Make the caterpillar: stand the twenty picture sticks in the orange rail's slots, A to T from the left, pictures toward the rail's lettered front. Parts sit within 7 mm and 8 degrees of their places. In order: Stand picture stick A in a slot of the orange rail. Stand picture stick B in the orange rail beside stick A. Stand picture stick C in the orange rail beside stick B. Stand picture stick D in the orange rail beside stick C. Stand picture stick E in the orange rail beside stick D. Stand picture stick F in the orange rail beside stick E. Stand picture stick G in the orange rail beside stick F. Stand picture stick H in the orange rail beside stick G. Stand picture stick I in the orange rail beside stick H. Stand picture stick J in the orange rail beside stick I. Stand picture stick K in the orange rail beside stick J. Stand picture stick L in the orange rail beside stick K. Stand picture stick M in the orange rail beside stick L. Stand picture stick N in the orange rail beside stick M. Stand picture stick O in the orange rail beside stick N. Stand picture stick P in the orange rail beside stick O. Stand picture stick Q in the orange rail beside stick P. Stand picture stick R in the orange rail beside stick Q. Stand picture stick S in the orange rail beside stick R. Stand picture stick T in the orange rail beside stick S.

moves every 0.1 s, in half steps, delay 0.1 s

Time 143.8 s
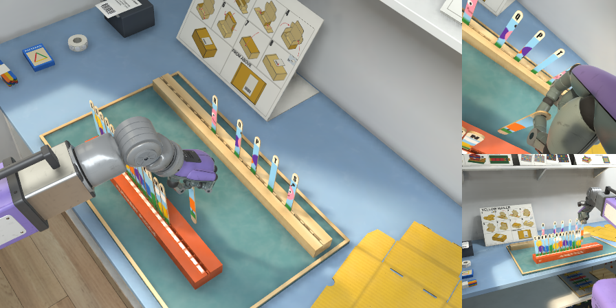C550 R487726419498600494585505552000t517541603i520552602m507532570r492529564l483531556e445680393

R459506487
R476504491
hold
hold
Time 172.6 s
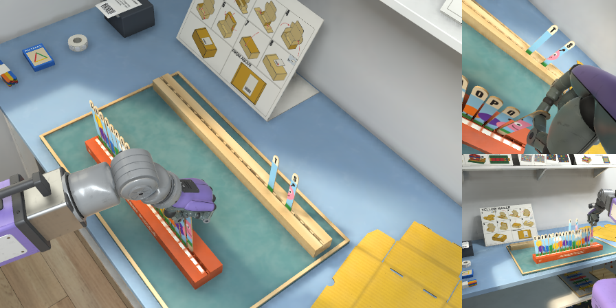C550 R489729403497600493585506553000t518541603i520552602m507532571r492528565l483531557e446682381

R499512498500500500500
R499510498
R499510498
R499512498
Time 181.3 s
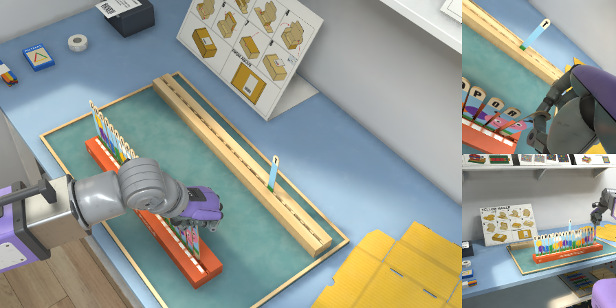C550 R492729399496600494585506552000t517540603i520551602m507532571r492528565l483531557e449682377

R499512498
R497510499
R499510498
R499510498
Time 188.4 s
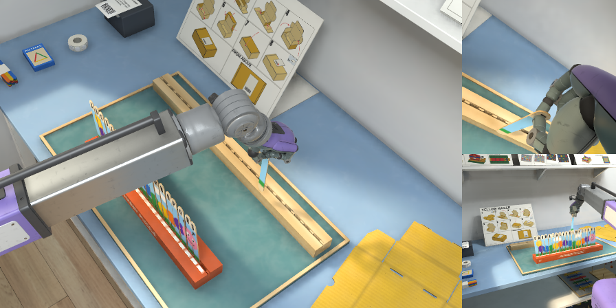C550 R526723436494600499585505552000t518541603i520551602m507532574r492528568l483531558e486677410

R437502394495500498500m500500498r500500497l500500499
R439504394493500499500
R439506394493500499500m500501498r500501498
R436508399495500498500
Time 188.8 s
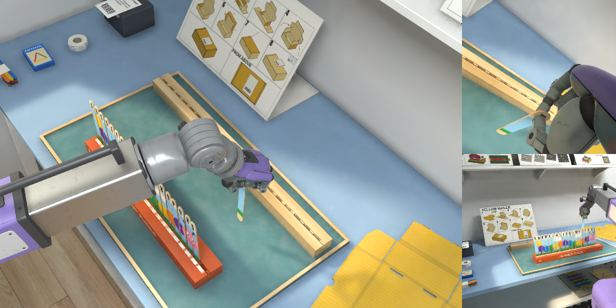C550 R513724416496600496585505552000t518541603i520551602m507532571r492528565l483531556e472677394

R439510409
R441512425497500499500
R446512441
R455512456
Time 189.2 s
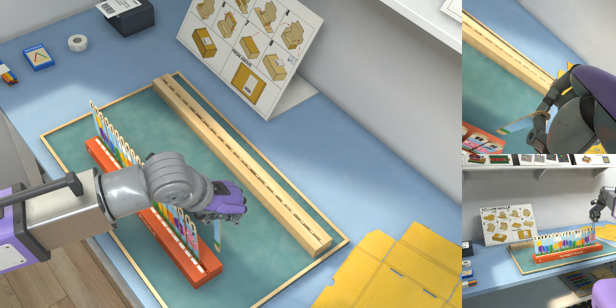C550 R502726400498600494585505552000t518541603i520551602m507532570r492528565l483531556e459680379

R466508471
R479506483
hold
R497500497
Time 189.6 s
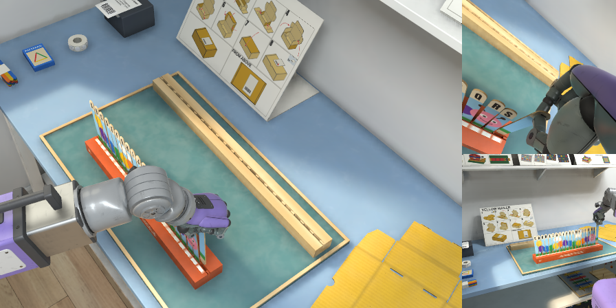C550 R496728395498600494585505552000t518541603i520551602m507532570r492528565l483531556e451682374

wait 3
R501502497498498501500
R504508498496498500500
R504510498
R502510499
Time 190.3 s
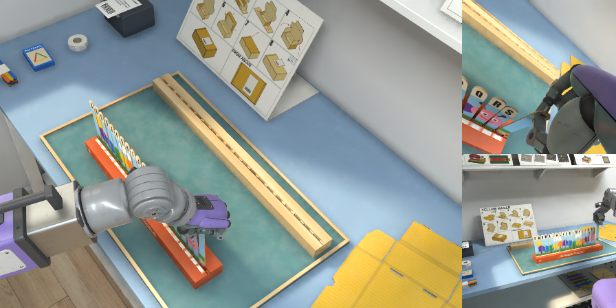C550 R496729394497600493585506553000t518541603i520551602m507532570r492528565l483531556e452682374

R499510498
R499512498
R499512498
R499512498
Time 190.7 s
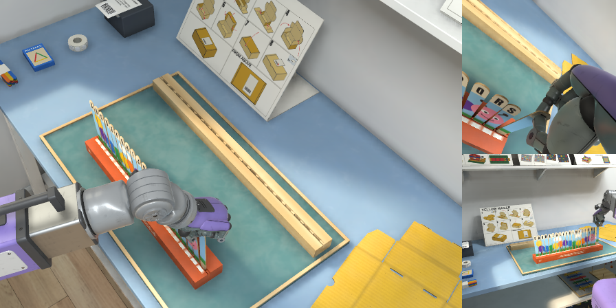C550 R496731394498600492585506553000t518541603i520551602m507532570r492528565l483531556e452684374

R497512499
R497512499
R499510498
R499510498
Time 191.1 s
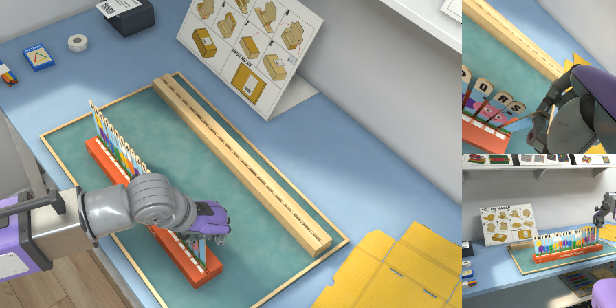C550 R496734394498600492585506553000t518541603i520551602m507532570r492528565l483531556e452686374

R499510498
R499508498
hold
hold
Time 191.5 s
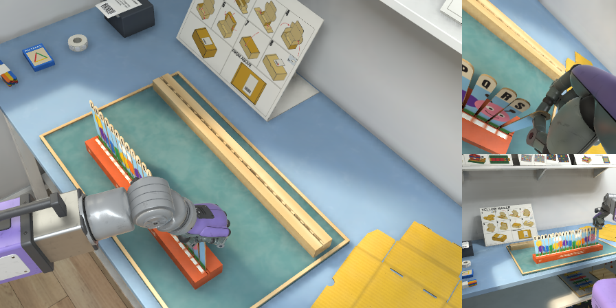C550 R496736394498600492585506553000t518541603i520551602m507532570r492528565l483531556e452688374

hold
hold
R500500500
R500502500
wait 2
R498502501t502512492i502490493r500500499
Rt500504498i500497498
R498502501t500499500i500501500r499500500
Rr499500500
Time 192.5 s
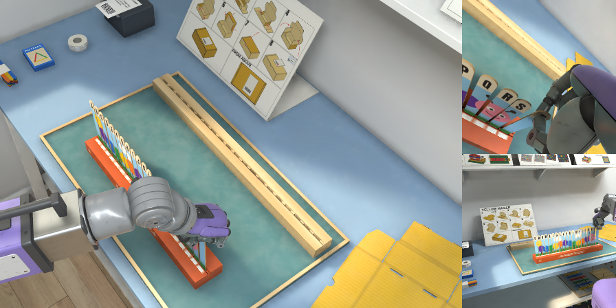C550 R496736395498600492585506553000t518540603i520552602m507532570r492528565l483531556e452688374

Rt500499500i500501500r501500500
R499496498t500499501r501500500
R497484499t500496501i500503501
R499468498t500492500i499509502m500500503r499500503l500501504
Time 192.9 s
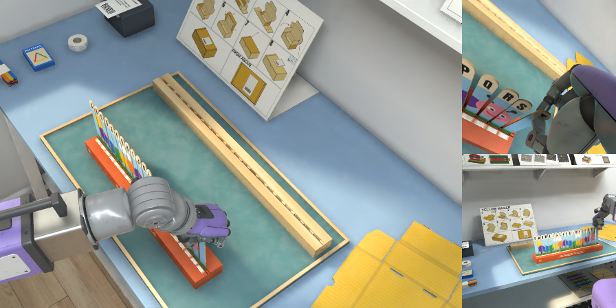C550 R496736395498600492585506553000t518538604i520553602m507532570r493528565l483531556e452688375

R499448498t500489500i498513503m499502511r499501506l500500505
R501432497t499491500i498512502m499502511l499501509
R504418494t498490501i498510501m500503510l499500505
R508408488t498490502i498510500m500502507r500501503l500500506
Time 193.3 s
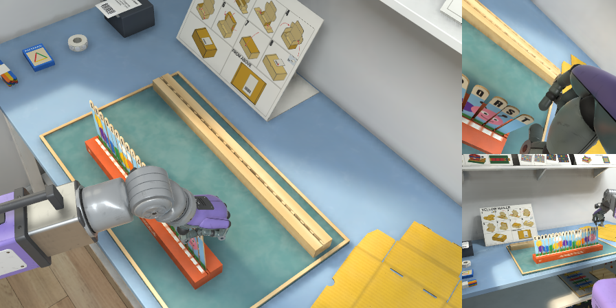C550 R496728395498600492585506553007t517528604i518566605m506534579r492529571l483531562e452681374

R514412481t499490504i499510500m500501503r500501503l500501506
R517424475t499488508i498510505m500501503r499501503
R517444475t499490510i498509508r499501503
R516462478t500494506i499506507r500501503l500501502
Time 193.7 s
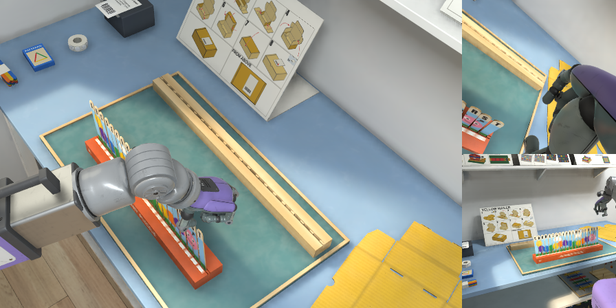C550 R498711392498600492585506553027t515515609i516579607m506535585r492530575l482532569e455668372

R509480485t500498502
R504492494t500501498
hold
hold
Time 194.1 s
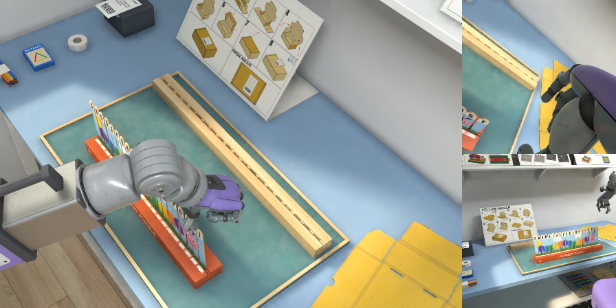C550 R500707389498600492585506553036t515509615i515585614m507536587r492531578l481532570e457663370

hold
hold
hold
hold
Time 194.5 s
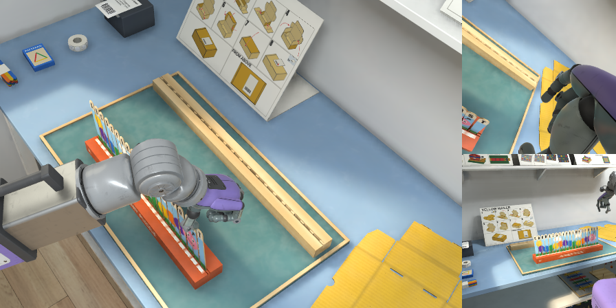C550 R500707389498600492585506553036t515510613i515585614m507536587r492531578l482532570e457663370

hold
hold
hold
hold
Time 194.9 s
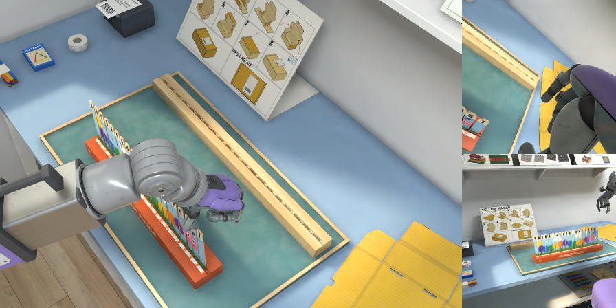C550 R500707389498600492585506553036t515510613i515585614m507536587r492531578l482532570e457663370

done
